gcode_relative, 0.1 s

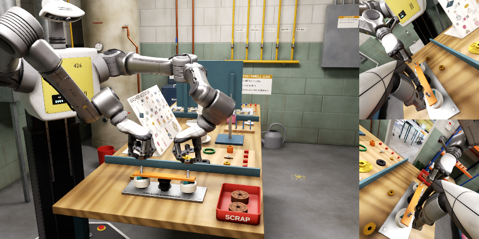R 528 53 904, 0 0 -100, 84 54 0, 7, tips 17 35 122, 18 67 123, 7 49 68, -11 46 61. L 668 143 903, 0 0 -100, 84 54 0, 7, tips 17 -35 122, 18 -67 123, 7 -49 68, -11 -47 60. Base. Camera 1366 -557 1324, -70 67 -26, 69 72 -1

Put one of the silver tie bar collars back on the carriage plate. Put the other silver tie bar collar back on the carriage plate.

T1 G91 G1 X0.0 Y0.0 Z-3.0 A0.0 B0.0 C0.0 S0.0
T2 G91 G1 X1.0 Y0.1 Z-3.0 A0.0 B0.0 C0.0 S0.0
